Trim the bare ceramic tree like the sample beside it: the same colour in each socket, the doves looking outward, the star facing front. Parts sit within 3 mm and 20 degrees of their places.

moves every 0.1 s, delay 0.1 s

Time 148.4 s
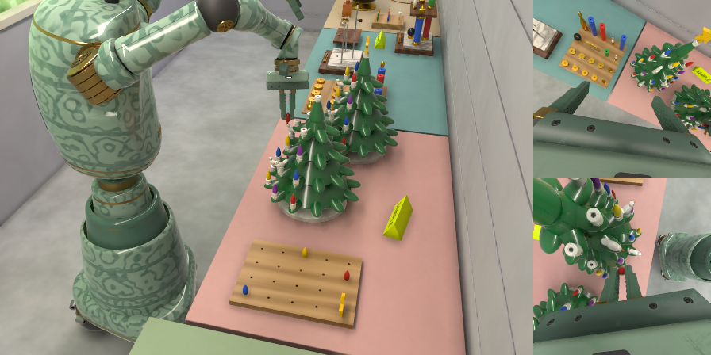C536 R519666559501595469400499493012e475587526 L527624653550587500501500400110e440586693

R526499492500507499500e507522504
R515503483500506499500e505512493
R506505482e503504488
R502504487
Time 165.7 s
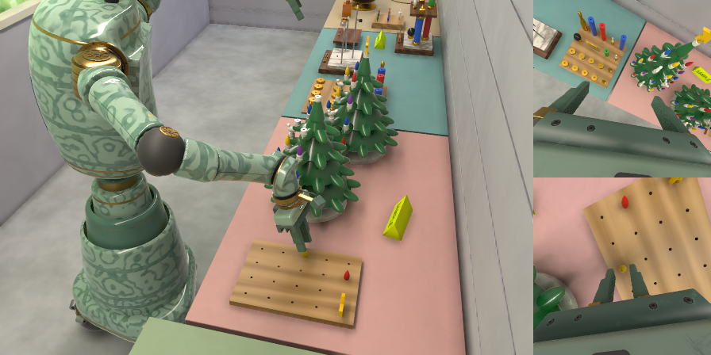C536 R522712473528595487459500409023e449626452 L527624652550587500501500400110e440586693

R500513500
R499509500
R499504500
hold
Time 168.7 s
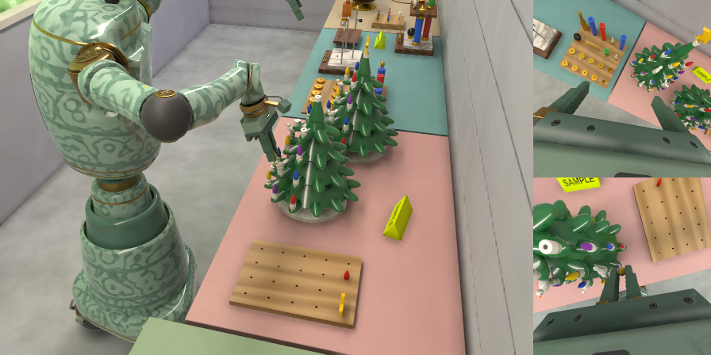C536 R504667516530595490469500405012e457603458 L527624652550587500501500400110e440586692

R507469538
R512471537500498500500
R517474535500497500500
R521481526501497500500
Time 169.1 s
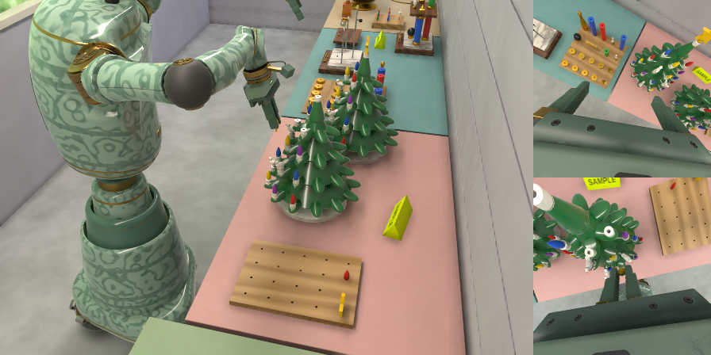C536 R508653532529595491472499404012e466594472 L527624652550587500501500400110e440586692

R524492513
R522500503501499499500
R517503499500499499500
R510503498
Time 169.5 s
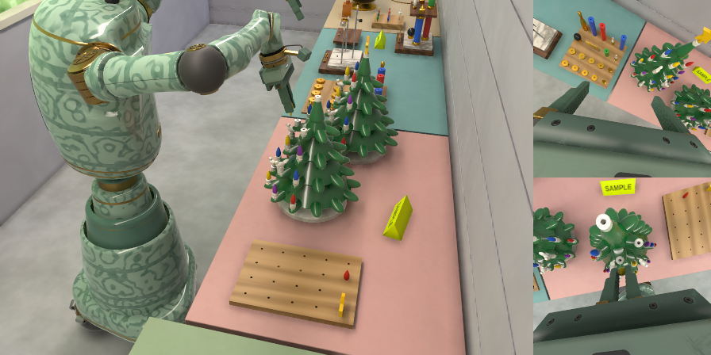C536 R517651538529595492475500403012e469595477 L527624652550587500501500400110e440586692

R505501498
R501500499
hold
hold
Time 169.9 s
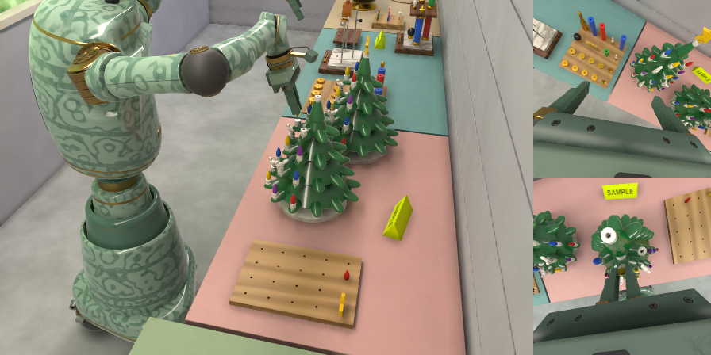C536 R520651537530595492475500403012e469595477 L527624653550587500501500400110e440586693

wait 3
R499501500
R499502501
R499504501
R500504500
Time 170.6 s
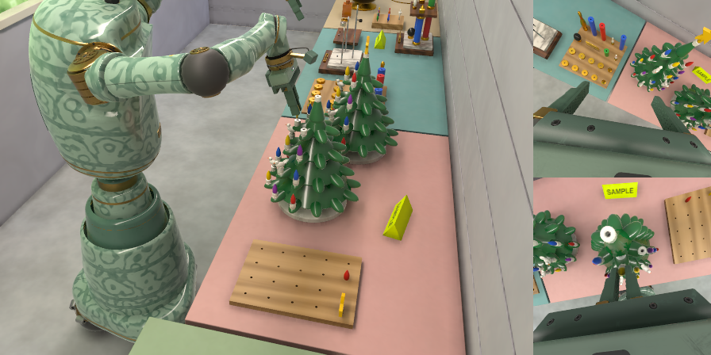C536 R519652537530595492475500403012e470596477 L527624653550587500501500400110e440586693

R501505500
R500505500
R499505500
R499505500
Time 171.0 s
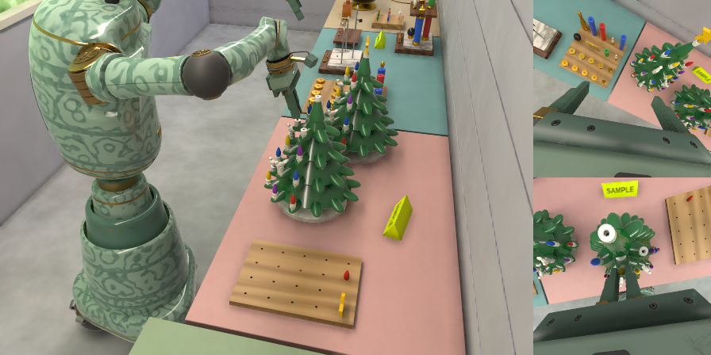C536 R520655537530595492475500403012e470597477 L527624652550587500501500400110e440586693

R499503500
R499501500
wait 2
R499500500500500500511
hold
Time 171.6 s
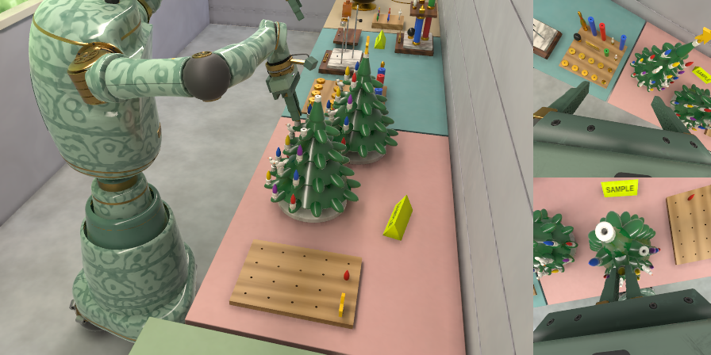C536 R520656537530595492475500403012e470598477 L527624652550587500501500400110e440586693

hold
hold
R498498500
R494495501
R489493502
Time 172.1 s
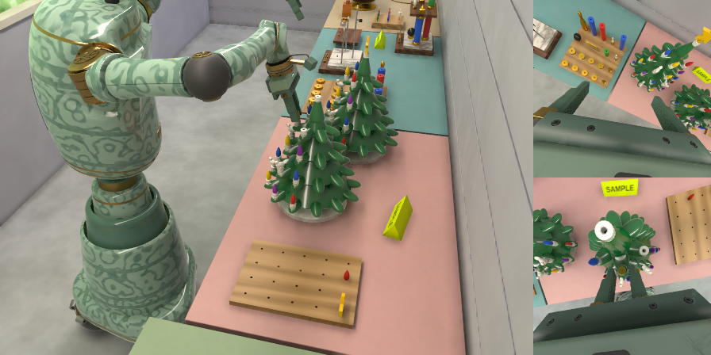C536 R519656537530595492475500403023e470597477 L527624652550587500501500400110e440586693

R482491499
R477493493500499500500
R477503481
R480513469
